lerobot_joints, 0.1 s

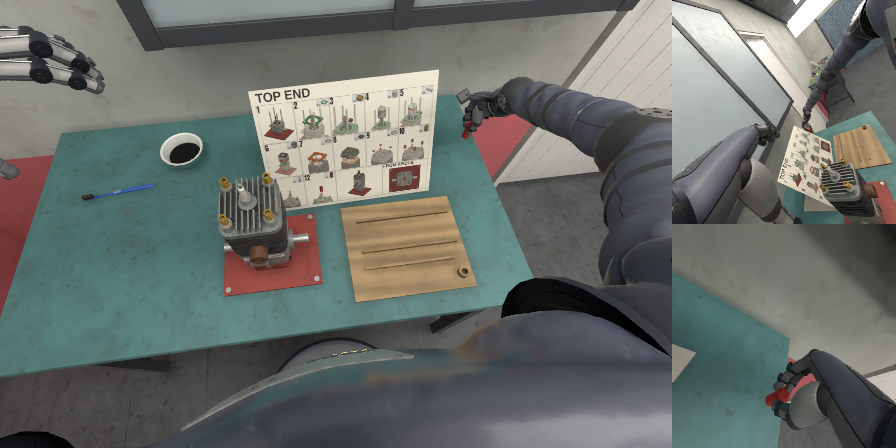R joints 57 49 -86 41 77 -24 23, 627 -550 66, 0 1 -100, 94 -35 -1, 11, tips 15 32 124, 24 57 125, 6 60 125, -10 42 56, -22 42 51. L joints 43 71 -20 119 124 -65 -35, 420 201 481, 11 -41 -90, -23 87 -43, 96, tips 15 23 117, 21 -116 117, 4 -117 119, -12 -118 115, -28 -114 94. Torso joints 769. Base. Head -16 63. Camera 111 -17 732, 43 -12 -89, -27 -96 0
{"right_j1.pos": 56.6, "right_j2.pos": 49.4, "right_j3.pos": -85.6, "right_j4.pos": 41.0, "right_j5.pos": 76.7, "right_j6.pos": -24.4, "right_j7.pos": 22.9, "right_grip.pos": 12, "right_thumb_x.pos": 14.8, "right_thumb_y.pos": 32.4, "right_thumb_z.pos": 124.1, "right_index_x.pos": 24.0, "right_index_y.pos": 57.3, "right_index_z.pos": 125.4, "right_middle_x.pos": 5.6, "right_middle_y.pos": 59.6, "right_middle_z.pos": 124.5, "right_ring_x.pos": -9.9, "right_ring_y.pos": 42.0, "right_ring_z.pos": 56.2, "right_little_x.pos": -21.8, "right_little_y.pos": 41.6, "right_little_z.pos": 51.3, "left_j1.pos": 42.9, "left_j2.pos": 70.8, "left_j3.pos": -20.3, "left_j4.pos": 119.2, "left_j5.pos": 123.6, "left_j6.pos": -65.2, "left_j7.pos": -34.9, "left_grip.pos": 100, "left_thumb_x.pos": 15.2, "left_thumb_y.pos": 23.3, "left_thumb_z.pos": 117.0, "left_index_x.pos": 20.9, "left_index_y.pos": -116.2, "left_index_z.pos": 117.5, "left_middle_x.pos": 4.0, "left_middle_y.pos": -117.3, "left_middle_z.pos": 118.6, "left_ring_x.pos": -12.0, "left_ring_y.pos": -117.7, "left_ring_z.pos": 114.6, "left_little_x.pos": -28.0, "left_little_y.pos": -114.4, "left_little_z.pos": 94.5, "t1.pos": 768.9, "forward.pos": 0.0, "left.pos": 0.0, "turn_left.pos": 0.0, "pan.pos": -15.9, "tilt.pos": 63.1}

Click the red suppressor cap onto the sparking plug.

{"right_j1.pos": 57.6, "right_j2.pos": 58.0, "right_j3.pos": -85.6, "right_j4.pos": 56.7, "right_j5.pos": 77.1, "right_j6.pos": -27.4, "right_j7.pos": 20.7, "right_grip.pos": 0, "right_thumb_x.pos": 17.8, "right_thumb_y.pos": 55.4, "right_thumb_z.pos": 115.1, "right_index_x.pos": 21.0, "right_index_y.pos": 44.3, "right_index_z.pos": 120.4, "right_middle_x.pos": 5.6, "right_middle_y.pos": 49.6, "right_middle_z.pos": 119.5, "right_ring_x.pos": -9.9, "right_ring_y.pos": 42.1, "right_ring_z.pos": 55.8, "right_little_x.pos": -21.5, "right_little_y.pos": 41.7, "right_little_z.pos": 51.4, "left_j1.pos": 42.8, "left_j2.pos": 71.0, "left_j3.pos": -20.3, "left_j4.pos": 119.3, "left_j5.pos": 123.6, "left_j6.pos": -65.1, "left_j7.pos": -35.0, "left_grip.pos": 100, "left_thumb_x.pos": 15.7, "left_thumb_y.pos": 23.2, "left_thumb_z.pos": 116.9, "left_index_x.pos": 20.9, "left_index_y.pos": -116.2, "left_index_z.pos": 117.5, "left_middle_x.pos": 4.0, "left_middle_y.pos": -117.2, "left_middle_z.pos": 118.6, "left_ring_x.pos": -12.0, "left_ring_y.pos": -117.7, "left_ring_z.pos": 114.6, "left_little_x.pos": -28.6, "left_little_y.pos": -114.8, "left_little_z.pos": 94.5, "t1.pos": 768.8, "forward.pos": -0.1, "left.pos": 0.0, "turn_left.pos": 0.0, "pan.pos": -16.0, "tilt.pos": 63.1}
